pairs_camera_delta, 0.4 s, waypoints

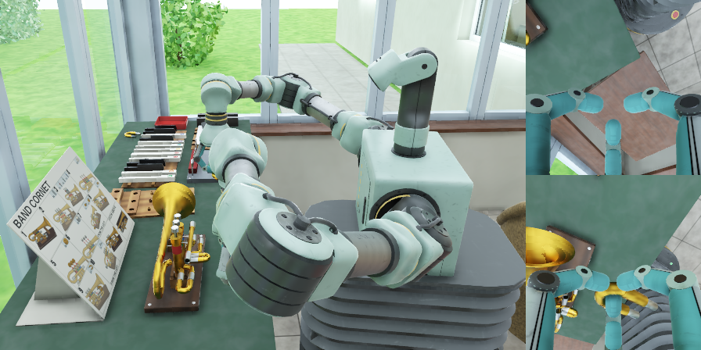R -131 -5 1288, -3 92 38, 100 4 -4, 13, tips 0 -13 132, 12 6 132, -14 8 132. L -40 183 827, 0 90 43, 100 -3 6, 26, tips 0 21 133, 18 -10 133, -18 -10 133. Base. Camera 735, 0 -90 -43

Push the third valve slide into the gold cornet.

R: position x=-18 y=+77 z=-4 rotation rx=-6.7 ry=+36.1 rz=+16.5 grip=-13 thumb thumb_x=+0 thumb_y=+3 thumb_z=-2 index index_x=-4 index_y=+1 index_z=-2 middle middle_x=+6 middle_y=-4 middle_z=-4 | L: position x=+0 y=+0 z=+0 grip=-1 thumb thumb_x=+0 thumb_y=+0 thumb_z=+0 index index_x=+0 index_y=+0 index_z=+0 middle middle_x=+0 middle_y=+0 middle_z=+0 | base forward=+0 left=+0 turn_left=+0.0
